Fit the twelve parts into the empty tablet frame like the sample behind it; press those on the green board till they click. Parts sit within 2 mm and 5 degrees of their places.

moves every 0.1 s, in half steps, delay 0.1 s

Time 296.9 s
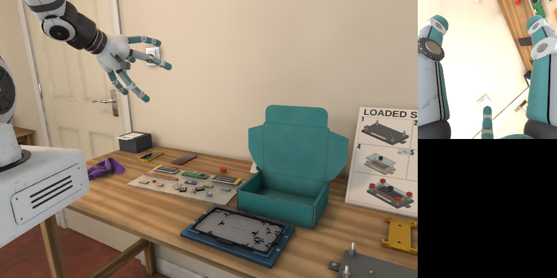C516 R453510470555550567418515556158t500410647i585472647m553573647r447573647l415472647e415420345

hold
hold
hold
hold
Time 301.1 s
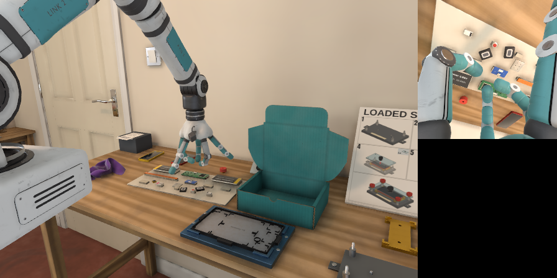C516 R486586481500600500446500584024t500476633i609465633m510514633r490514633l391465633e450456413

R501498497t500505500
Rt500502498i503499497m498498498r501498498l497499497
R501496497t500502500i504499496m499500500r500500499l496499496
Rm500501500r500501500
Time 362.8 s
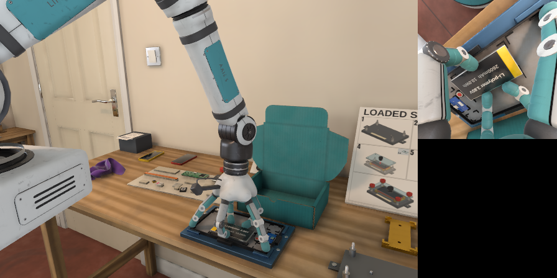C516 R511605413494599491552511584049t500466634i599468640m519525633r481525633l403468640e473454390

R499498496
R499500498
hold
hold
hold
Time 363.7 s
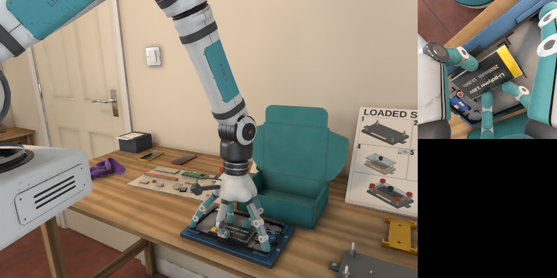C516 R511605413494599491552511584049t500466634i599468640m519525633r481525633l403468640e473454390

hold
hold
hold
hold
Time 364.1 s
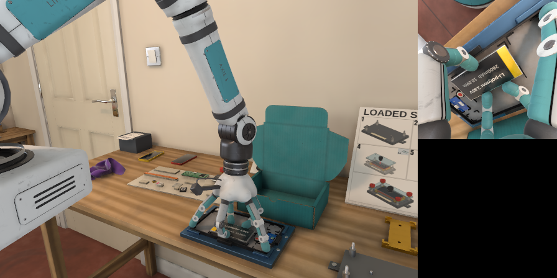C516 R511605413494599491552511584049t500466634i599468640m519525633r481525633l403468640e473454390

hold
hold
hold
hold
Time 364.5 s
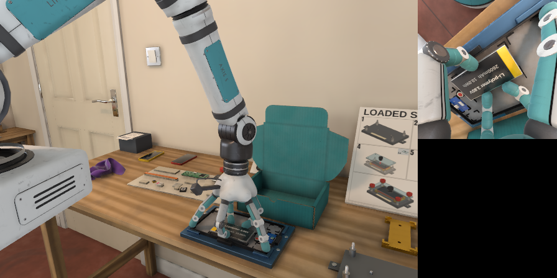C516 R511605413494599491552511584049t500466634i599468640m519525633r481525633l403468640e473454390

hold
hold
hold
Rt500504498m500498499
Rt500502499m500499500r500499500
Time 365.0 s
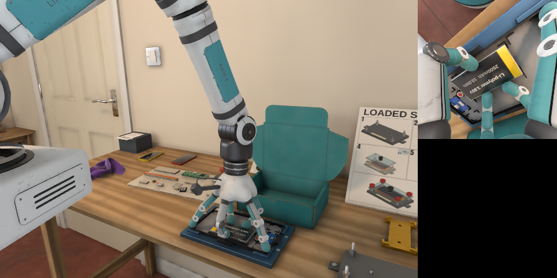C516 R511605413494599491552511584049t500466634i599468640m519525633r481525633l403468640e473454390

R499500498t500500501m501500500r500501500
Rt500499500m501501500
Rt500499501m501501501r499501501
Rm501502502r499501502
Rt500498502r498502502
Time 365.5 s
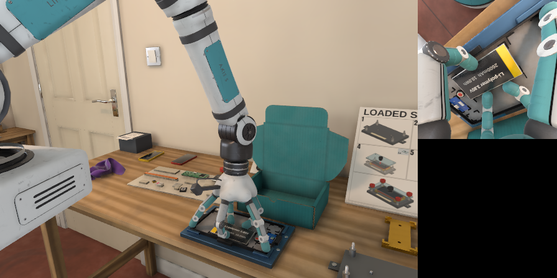C516 R511605413494599491552511584051t500465635i599468640m520526633r481526633l403468640e473454390

Rt500500501m501501502r499501502
hold
R497496499
R499490498
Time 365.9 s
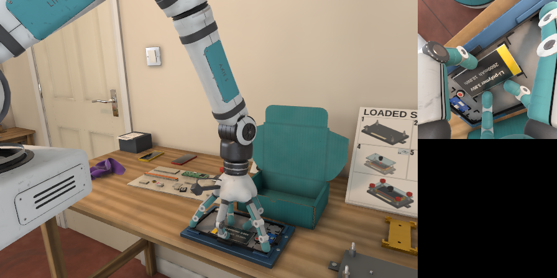C516 R511605413494599491552511584054t500464637i599468640m521528636r480528636l403468640e473454390

R502484495
R506482494i506498496m500501501r499501501l494498496
R505486496i510497493l489497493
Ri511496492l488496492
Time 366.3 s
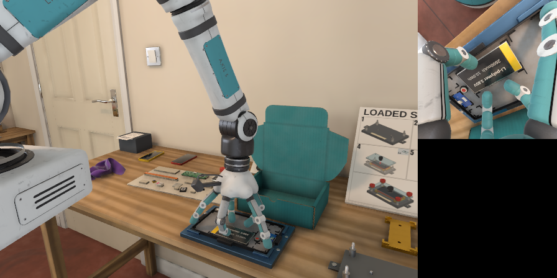C516 R512602412494599491552511584054t500465637i601467638m521528636r479528636l400467639e472452389

Ri508497493l492498493
Ri505498495l495499496
Rt500499501i503499497m500501501r500501501l497499497
R495482504t500499502m501502503r499502503
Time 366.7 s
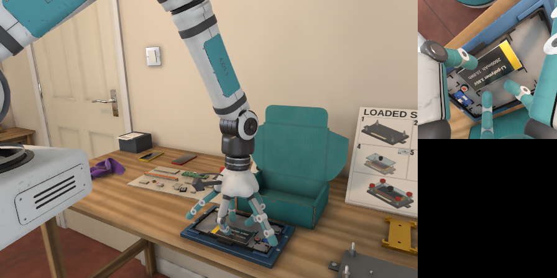C516 R512602412494599491552511584055t500465637i611464631m521529637r479528637l389464630e472452388

R490462514504500499500
R483446536511500490500m501501501l498499498
R478440559522500477500l498499498
R474446583535498466500t500499501
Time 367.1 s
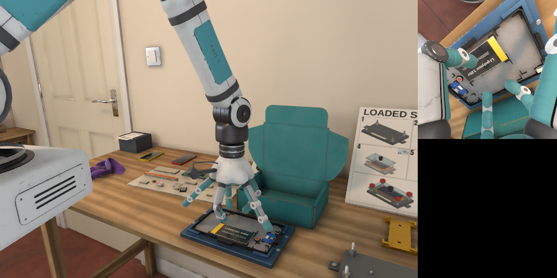C516 R509593418500600497553503585059t500464639i612463629m522531639r478530639l390464632e467447387

R476456600544496461500l496499497
R480468611534496471500t500499500
R486478617523496486500l498500498
R490492622514494497500l499500499
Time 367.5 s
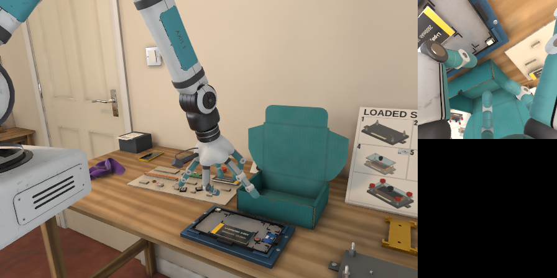C516 R505585441522595522548470583060t500463639i612463629m522531639r478530639l388463630e455439388

R492498622507494502500
R494506621503494503500
R498514620501494504500
R501520604491496512500
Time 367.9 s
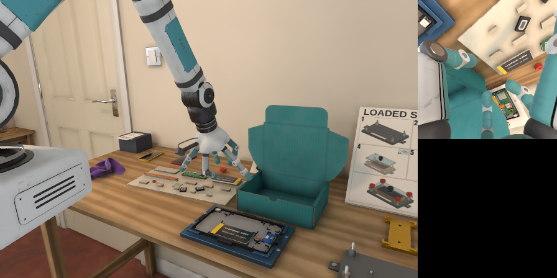C516 R504585469520594527544467583060t500463639i612463629m522531639r478530639l388464629e453445399

R505522585481498517500
R508524576475498519500
R510528564476498517500
R513532555479498514500
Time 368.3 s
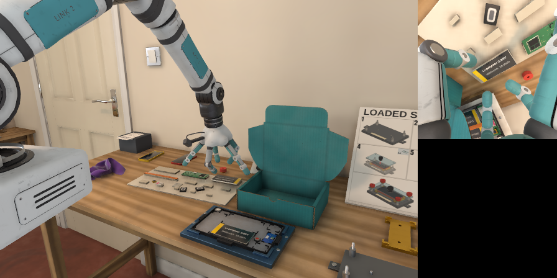C516 R505591487508599512546486588060t500463639i612463629m522531639r478530639l388464629e457461413

R513532548483498512500
R512530534488500508500
R509524520
R505510509500500500500
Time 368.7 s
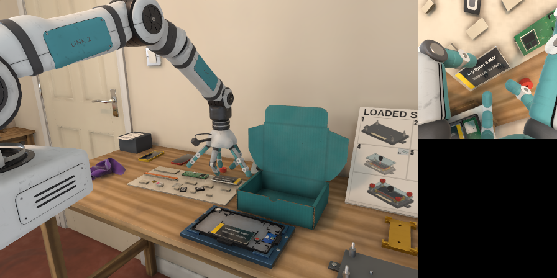C516 R507599496500600500546500589060t500463639i612463629m522531639r478530639l388464629e461481422

R503500501
hold
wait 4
R501498497
hold
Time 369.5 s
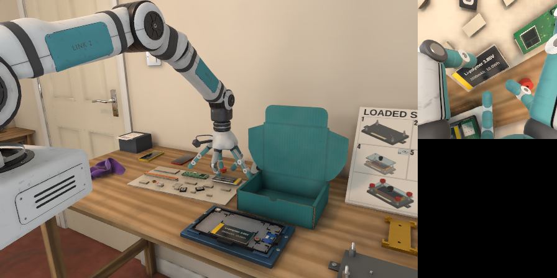C516 R508600497500600500546500589060t500463639i612463629m522531639r478530639l388464629e461485422

hold
R499500498
R505512496
R510524492
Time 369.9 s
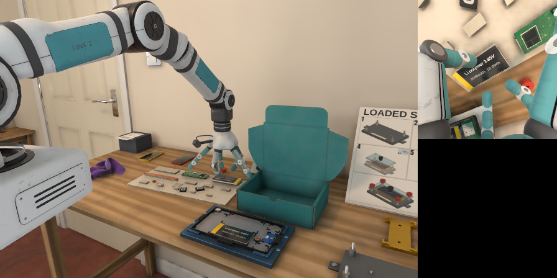C516 R508600497500600501546500589060t500463639i612463629m522531639r478530639l388464629e461485422

R508526493
R503522497500500500500
R501514497
R501508497
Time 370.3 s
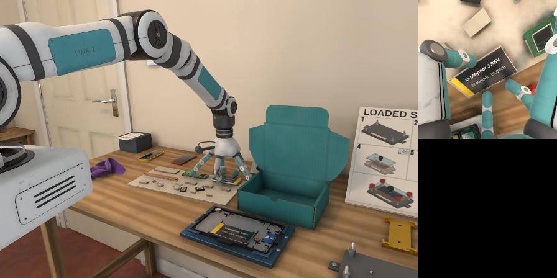C516 R510606496500600500546500589060t500463639i612463629m522531639r478530639l388464629e463489423

R499502498
R499500498
Rt500502498m499498498r501499498
Rt500505494m497496494r503496494
Rm497496494
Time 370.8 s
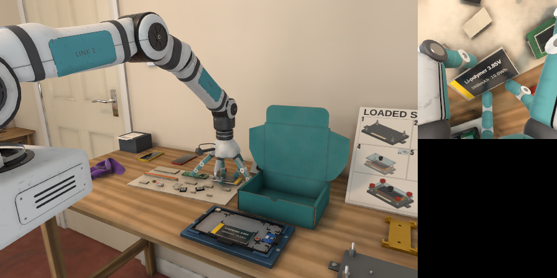C516 R510607496500600500546500589057t500464638i612463629m522530638r478530638l388464629e463490423

Rm498497496r502497495
Rt500501501m500499500r500500501
Rt500499504i496501503m499499501r501499501l504501503
Ri495502505l506502505
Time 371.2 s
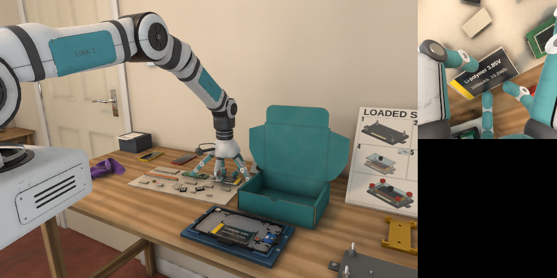C516 R510607496500600500546500589050t500467634i612463629m519527634r481527634l388464629e463490423

Rt500501500i495502505m498498498r502498498l506502505
Ri494502505r501498497l504501504
Rt500502498i497501503m499498498l505501504
Rt500503498m499498499r501498499l505502504
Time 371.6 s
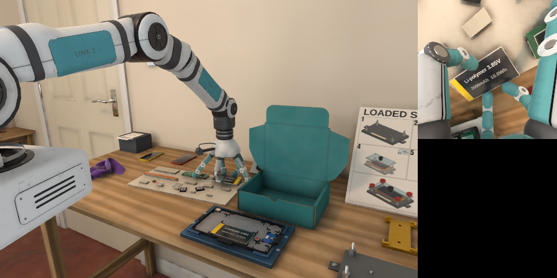C516 R510606496500600500546500589049t500466636i606466636m518525632r482526633l393465635e463490423

R499498498t500503497i498501501l502501502
R499492498t500503498i499500501l502501501
R497482499i499500501l501500500
R491468493i498500501l500500499
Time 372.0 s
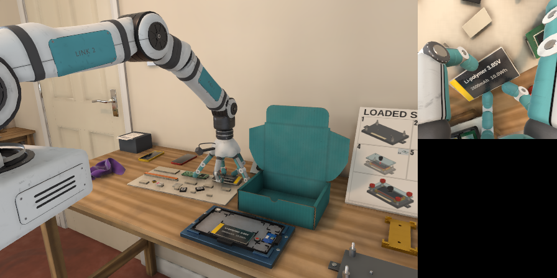C516 R510606496500600500546500589049t500466635i605466636m518525632r482526633l398467638e463490423

R486458484504504499500i501500499l501500501
R482450474511516494500
R480448462518526490500i499501501
R480450454524534489500
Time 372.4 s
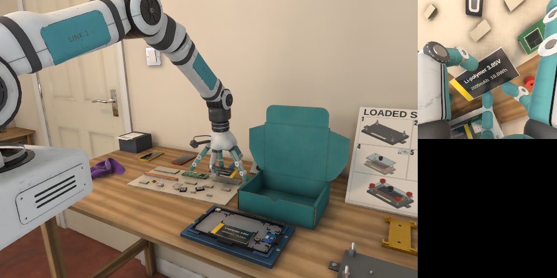C516 R507597493503600506553493585049t500466635i605466636m518525632r482526633l398467638e461477420

R483458447529548492500l499500499
R484464438532562495500
R487470434532572499500
R492476435528576507500i500499499l501500500
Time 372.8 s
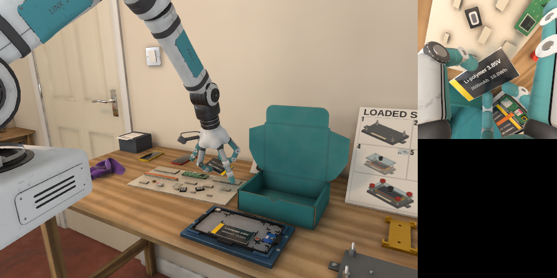C516 R503588481515596524580473553049t500466635i602467638m518525632r482526633l398467638e455456409

R494484436522578515500
R496488440516580522500i499500500m500497499
R498490441514580523500
R499492443514580523500
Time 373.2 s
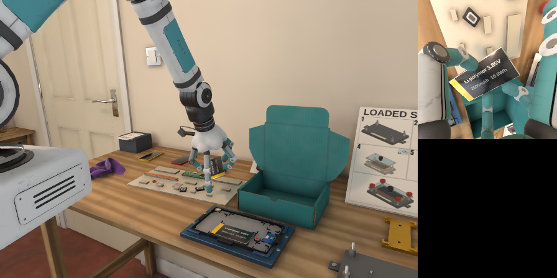C516 R502585468521594528598481494049t500466635i601467638m518525632r482526633l400467639e453446401

R501494442514580523500
R503498442514582523500
R503500444516582522500
R505502443516580522500i499500501m499498500r500497499
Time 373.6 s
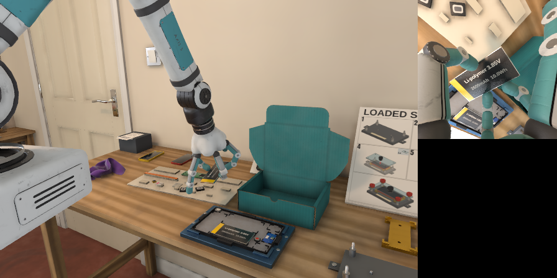C516 R503584456522594526577500436049t500466635i601467638m519525632r482526633l400467639e452442395

R507504442516580520500
R509508442514580521500
R513512440510580522500
R517516439505580526500i501500500m500498499r500498499l499500500
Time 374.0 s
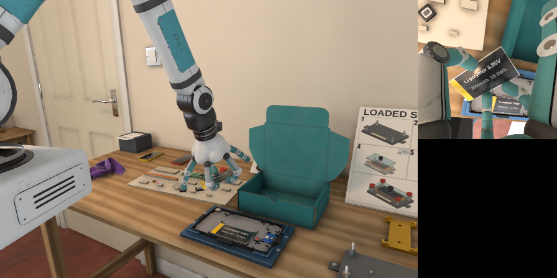C516 R505586443522595524525518405049t500466635i600467639m518525633r481525633l400467639e454439390

R523522439496578531500i502500499l498500499
R529528437487574534500t500503498i502500498r500499499l498499499
R534536441482562532500i503499497l498499498
R539540448481548526500i502499498
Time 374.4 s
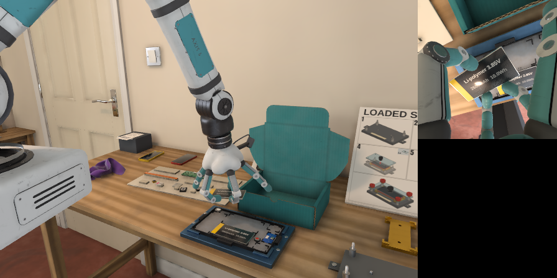C516 R510592430508599509465512407049t500466635i602467638m518525633r481525633l398467638e461443389

R535536462487530517500t500504498i501500500l499500500
R526528478494514508500i499500501r501498500l501501501
R514514491i497501502
Ri498500501m500497499l501500500
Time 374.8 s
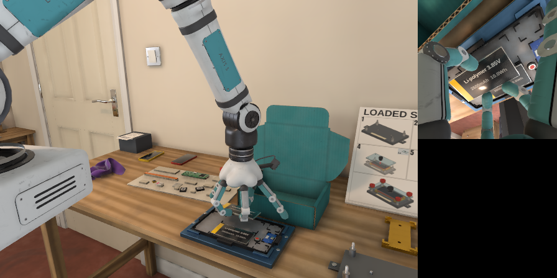C516 R516599423498600501447499415049t500466635i603466637m518525633r481526633l397467638e471451389

R497498499i498501501l501500501
hold
Rt500503498m500498499r500498499
Ri501499499l500500499
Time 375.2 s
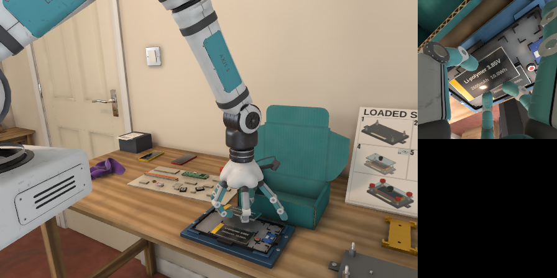C516 R517599422498600501447500415049t500466635i600468639m519525633r482525633l398467638e471452389

Ri502499499l498499498
R497498499t500503499i503499498
hold
hold
R502510495514502491500t500504498
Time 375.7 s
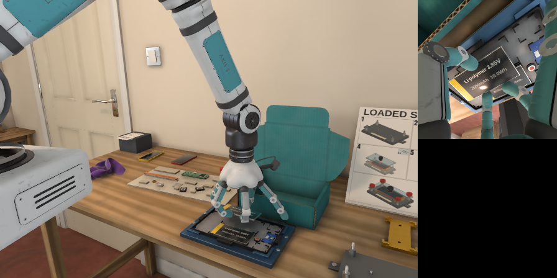C516 R516599423498600501447500415049t500465635i603466637m519525632r481525633l397466637e471452389

R506522492524502483500i499500501l501500501
R507520489516502486500
R504514492
R501510497
